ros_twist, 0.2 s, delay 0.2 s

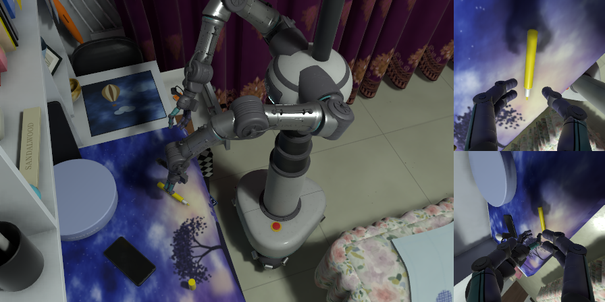R 408 -8 947, 54 35 -76, -70 -32 -64, 29, tips 0 -20 96, 8 20 97, -8 20 97. L 451 117 825, 10 -10 -99, -82 -57 -3, 28, tips 0 20 96, 8 -19 97, -8 -19 97. Camera 508 764 1896, -18 -55 -81, -95 31 1

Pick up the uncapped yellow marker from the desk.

right_twist: {linear: {x: 0.000, y: 0.000, z: 0.000}, angular: {x: 0.00, y: 0.00, z: 0.00}}
right_gripper: {position: 0.029}
right_thumb: {thumb_x: 0.000, thumb_y: 0.000, thumb_z: 0.000}
right_index: {index_x: 0.000, index_y: 0.000, index_z: 0.000}
right_middle: {middle_x: 0.000, middle_y: 0.000, middle_z: 0.000}
left_twist: {linear: {x: 0.006, y: -0.001, z: -0.110}, angular: {x: 0.01, y: 0.03, z: -0.01}}
left_gripper: {position: 0.028}
left_thumb: {thumb_x: 0.000, thumb_y: 0.000, thumb_z: 0.000}
left_index: {index_x: 0.000, index_y: 0.000, index_z: 0.000}
left_middle: {middle_x: 0.000, middle_y: 0.000, middle_z: 0.000}
